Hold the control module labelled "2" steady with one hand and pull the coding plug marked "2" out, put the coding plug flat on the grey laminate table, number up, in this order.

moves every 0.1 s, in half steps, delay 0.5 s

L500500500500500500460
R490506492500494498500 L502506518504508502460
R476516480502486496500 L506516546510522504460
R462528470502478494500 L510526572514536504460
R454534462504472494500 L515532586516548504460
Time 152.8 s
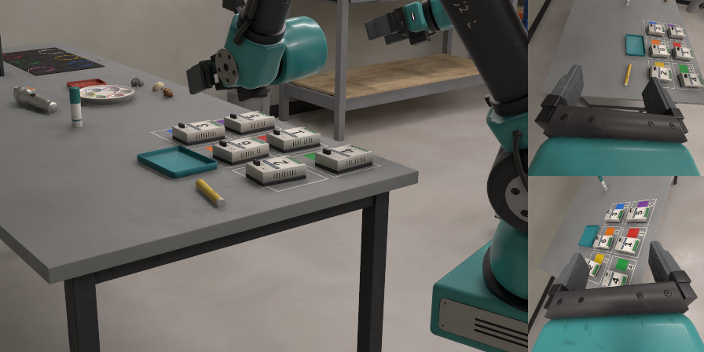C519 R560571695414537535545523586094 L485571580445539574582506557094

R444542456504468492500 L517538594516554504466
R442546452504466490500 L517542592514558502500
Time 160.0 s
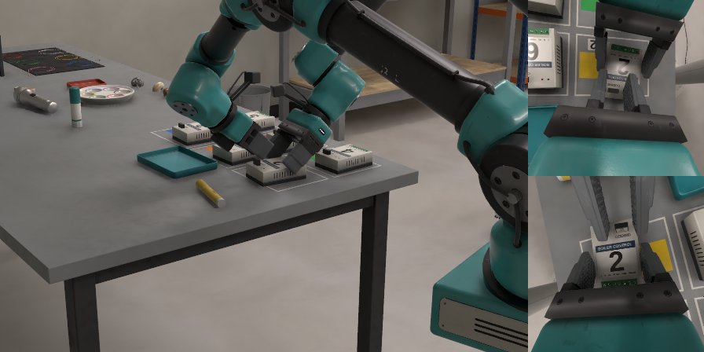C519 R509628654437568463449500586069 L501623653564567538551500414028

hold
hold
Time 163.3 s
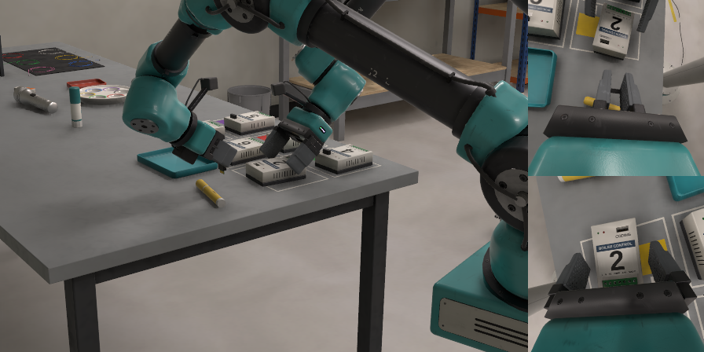C519 R509626654437568463449500586093 L481620629565559549560499420017

R530454520 L476522474502494498500
R528460518 L482522482
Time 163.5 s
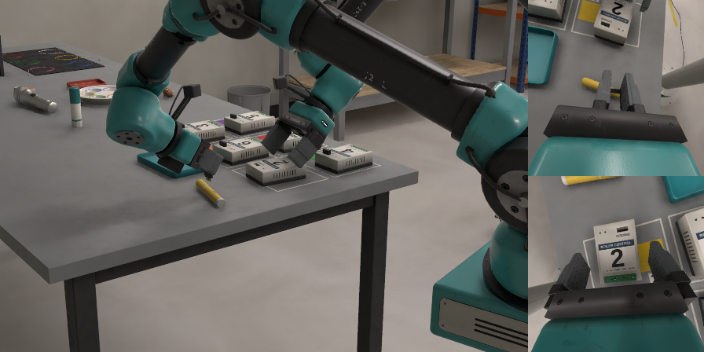C519 R511623655437568463449500586093 L476622622564556553564500423017

R526468514 L484520486
R522474512 L484514486
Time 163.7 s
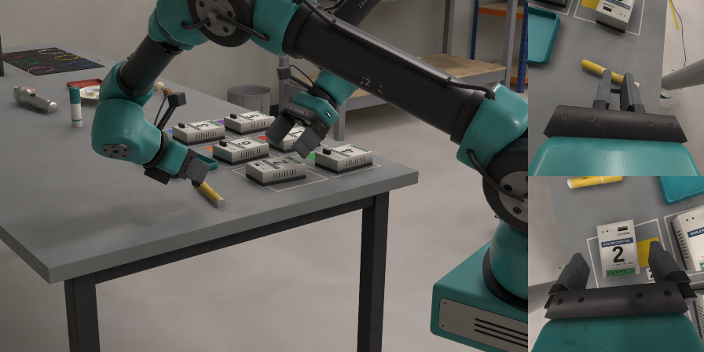C519 R513617656437568463449500586093 L471624617563554556566500425017

R516480510 L484510484
R508490506 L484510484
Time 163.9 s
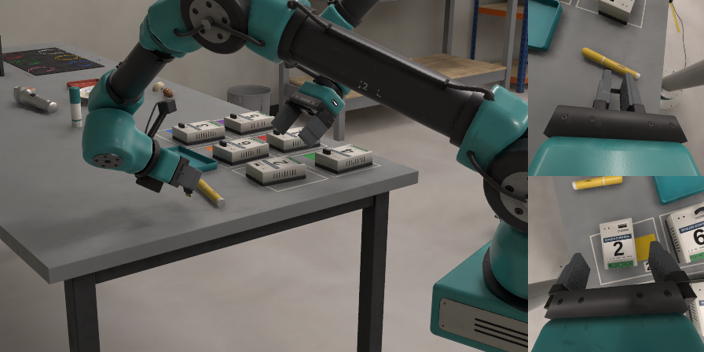C519 R517612658437568463449500586093 L468626614562553558568500427017

R502496502 L484514484
L486516486
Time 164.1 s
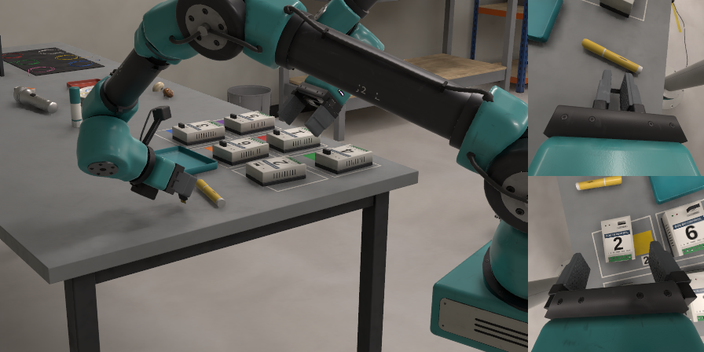C519 R520609660437568463449500586093 L467628613562553558568500427017

L488516490
L492512492500500500507
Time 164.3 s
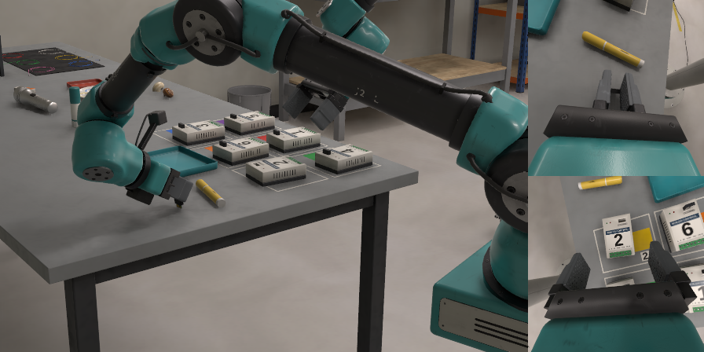C519 R521606661437568463449500586093 L465629611562553558568500427017

L494508496
L498504498
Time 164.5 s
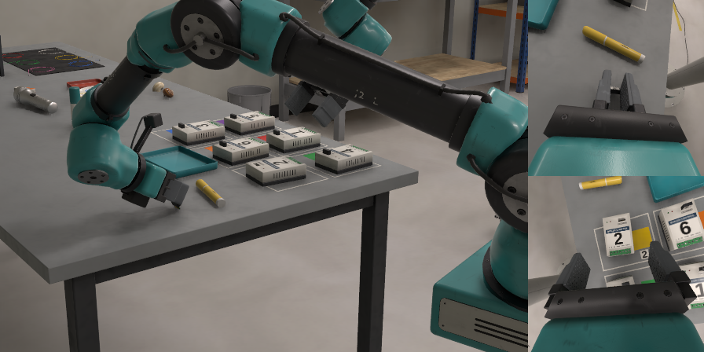C519 R522606661437568463449500586093 L463631609562553558568500427017

hold
hold
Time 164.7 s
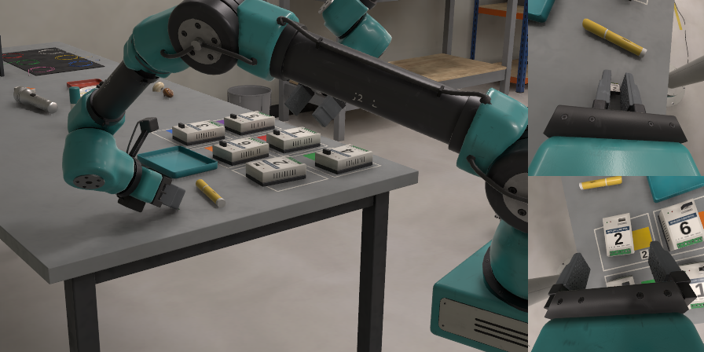C519 R522606661437568463449500586093 L462632608562553558568500427018

hold
hold
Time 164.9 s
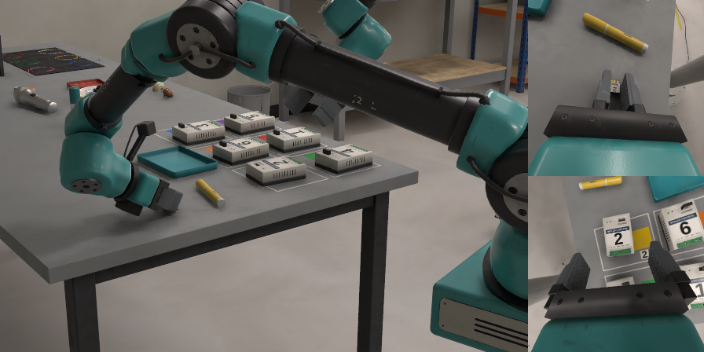C519 R522606661437568463449500586093 L461633608562553558568500427018

L500502500500500500510
L500502500500500500508
hold
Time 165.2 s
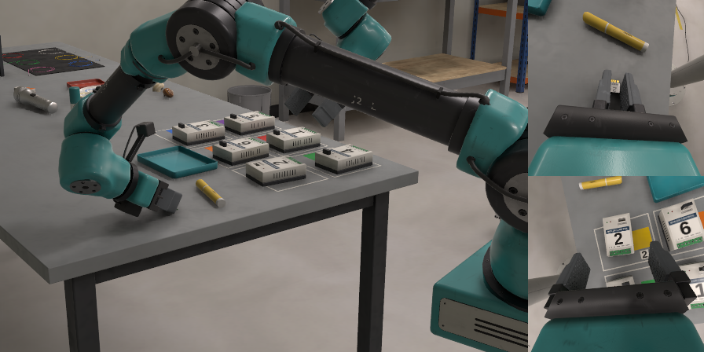C519 R522606661437568463449500586093 L461633608562553558568500427017

hold
L500492498500500500540
L500474498500500500540
L494452494500500500540
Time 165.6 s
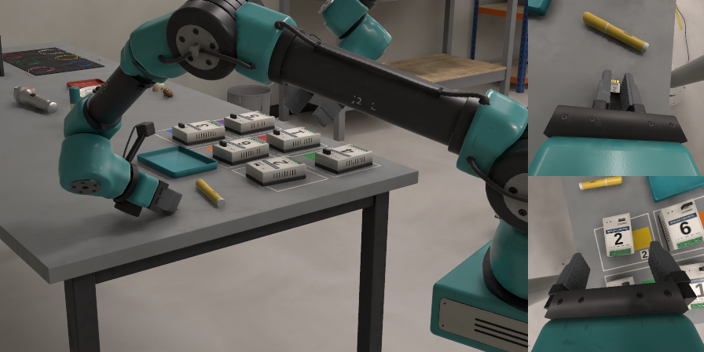C519 R522606661437568463449500586093 L461633608562553558569500427024

L488434488498500500540
L478422480500500500540
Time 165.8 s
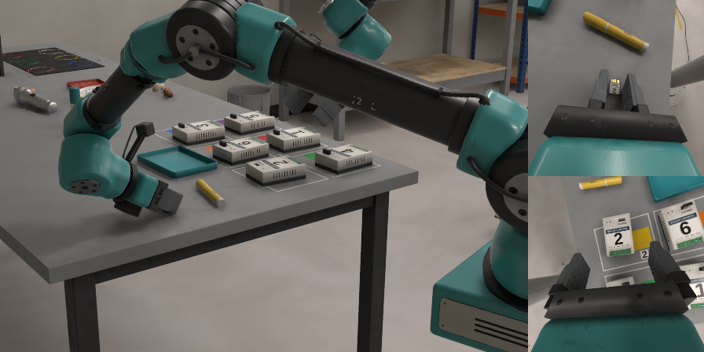C519 R522606661437568463449500586093 L461633608562553558568500427025

L470420474500500500537
L468426470
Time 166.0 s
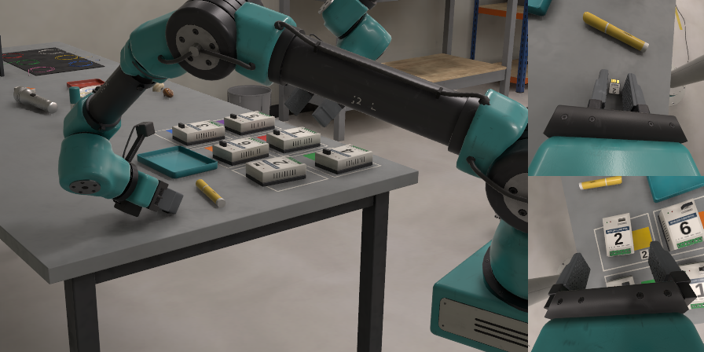C519 R522606661437568463449500586093 L461632607562552558568500427034

L472440472
L478462480
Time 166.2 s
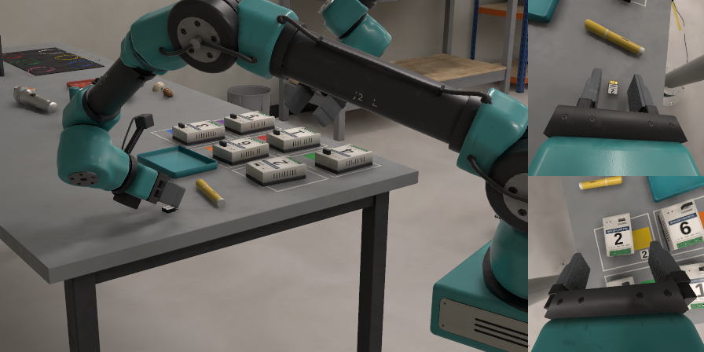C519 R522606661437568463449500586093 L460626606562553558569500427052

L490482490
hold
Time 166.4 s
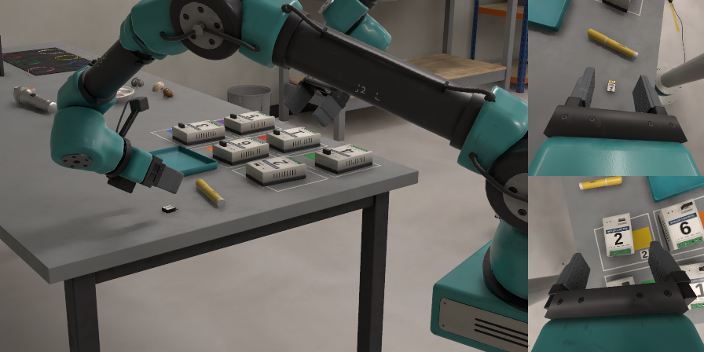C519 R522606661437568463449500586093 L457617604562553558569500427070

L500500500
hold
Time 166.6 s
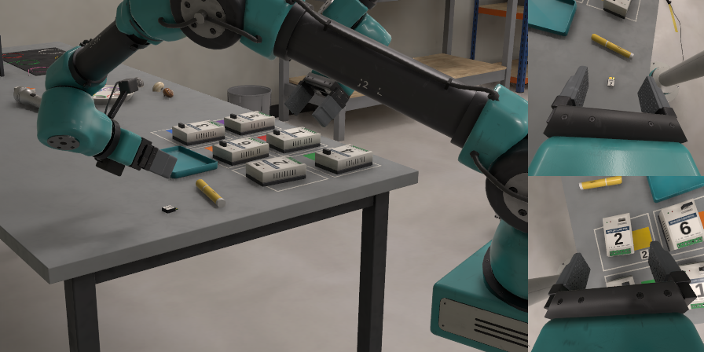C519 R522606661437568463449500586093 L454609601562553558569500427088

hold
hold
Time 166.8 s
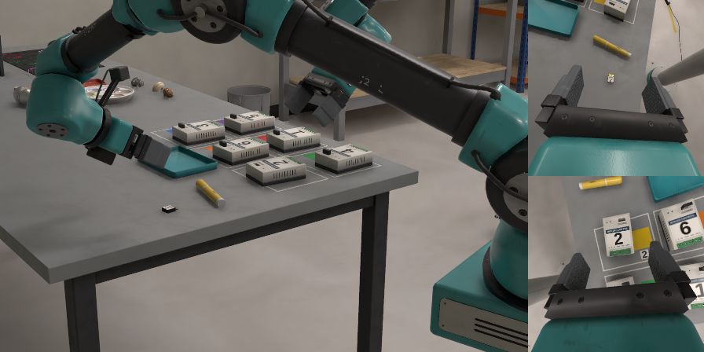C519 R522606661437568463449500586093 L452606599562553558569500427093

hold
hold
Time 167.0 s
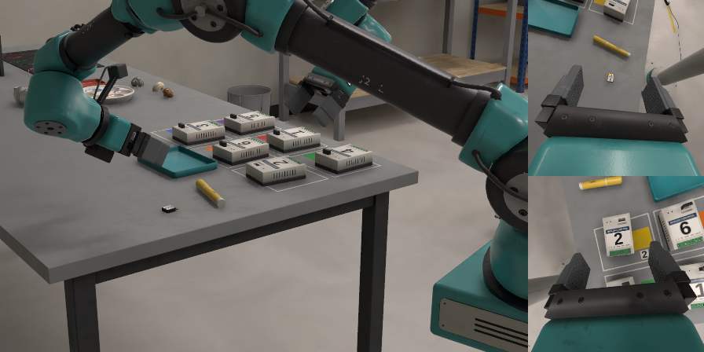C519 R522606661437568463449500586093 L452606599562553558569500427093

hold
hold
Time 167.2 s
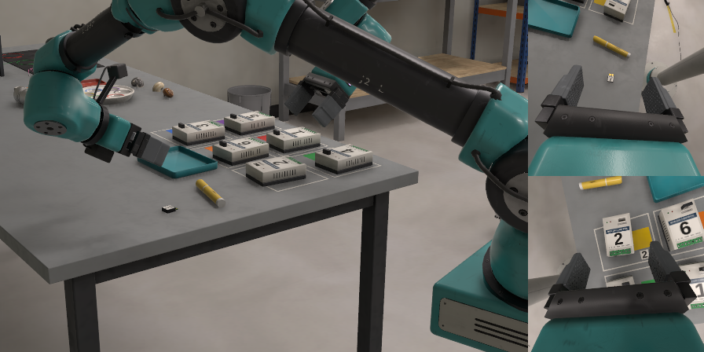C519 R522606661437568463449500586093 L452606599562553558569500427093

hold
hold
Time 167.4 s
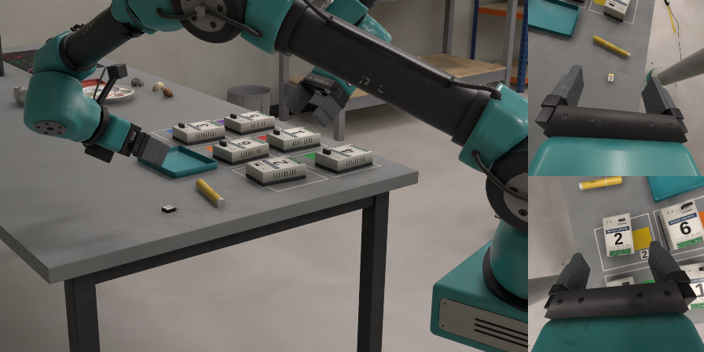C519 R522606661437568463449500586093 L452606599562553558569500427093

hold
hold
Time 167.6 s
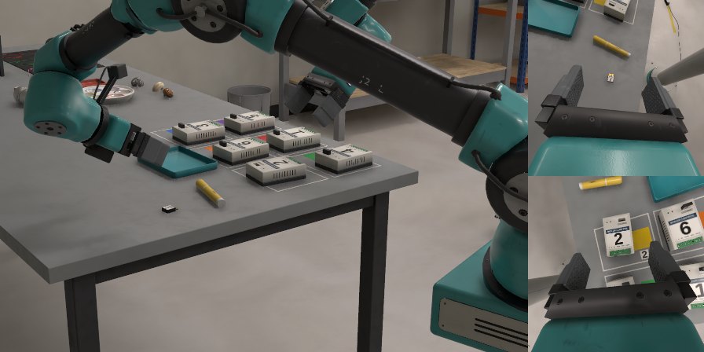C519 R522606661437568463449500586093 L452606599562553558569500427093

done
